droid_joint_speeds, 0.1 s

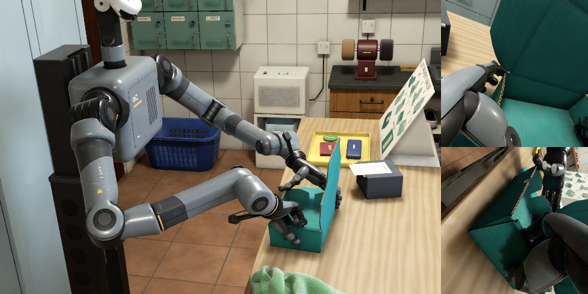R joints 17 46 -24 110 64 -56 -60, 590 -186 872, 48 -3 -88, 11 99 2, 4, tips 14 39 121, 25 59 123, 6 60 123, -14 43 56. L joints 27 41 -44 102 53 -30 74, 601 10 891, -6 -87 -48, -98 -2 17, 96, tips 17 37 106, 32 -130 106, 6 -131 107, -20 -131 104. Torso joints 658. Base. Camera 749 -1454 1688, -25 89 -39, 97 24 -5

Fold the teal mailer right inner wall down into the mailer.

[0.00, 0.00, 0.00, 0.00, 0.00, 0.00, 0.00, 1.00, 0.000, 0.000, 0.000, 0.000, 0.000, 0.000, 0.000, 0.000, 0.000, 0.000, 0.000, 0.000, 0.00, 0.00, 0.00, 0.00, 0.00, 0.00, 0.00, 0.00, 0.000, 0.000, 0.000, 0.000, 0.000, 0.000, 0.000, 0.000, 0.000, 0.000, 0.000, 0.000, 0.000, 0.000, 0.000, 0.00]
